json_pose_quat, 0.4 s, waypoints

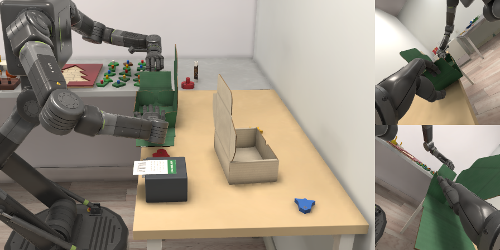R 368 -149 796, -8 57 -82, -2 82 57, 30, tips 56 104 74, 25 144 96, 4 153 102, -17 144 97, -40 121 86. L 379 197 892, 6 -58 -81, 4 81 -58, 48, tips 15 -15 124, 24 -79 125, 6 -79 125, -10 -40 66, -22 -39 60. Base. Camera 428 -1575 1455, 5 91 -40, 100 -5 1
{"right": {"position": [0.368, -0.149, 0.796], "rotation": [0.034, 0.022, -0.954, -0.297], "gripper": 0.030, "thumb": [0.056, 0.104, 0.074], "index": [0.025, 0.144, 0.096], "middle": [0.004, 0.153, 0.102], "ring": [-0.017, 0.144, 0.097], "little": [-0.040, 0.121, 0.086]}, "left": {"position": [0.379, 0.197, 0.892], "rotation": [0.035, 0.009, 0.952, -0.305], "gripper": 0.048, "thumb": [0.015, -0.015, 0.124], "index": [0.024, -0.079, 0.125], "middle": [0.006, -0.079, 0.125], "ring": [-0.010, -0.040, 0.066], "little": [-0.022, -0.039, 0.060]}, "base": [0.000, 0.000, 0.000]}

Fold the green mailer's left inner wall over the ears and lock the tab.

{"right": {"position": [0.365, -0.148, 0.786], "rotation": [0.033, 0.027, -0.958, -0.285], "gripper": 0.026, "index": [0.029, 0.138, 0.102], "ring": [-0.018, 0.145, 0.097], "little": [-0.040, 0.122, 0.086]}, "left": {"position": [0.379, 0.162, 0.903], "rotation": [0.033, 0.009, 0.942, -0.333], "gripper": 0.049, "index": [0.024, -0.078, 0.126], "middle": [0.006, -0.078, 0.125], "little": [-0.021, -0.039, 0.060]}}
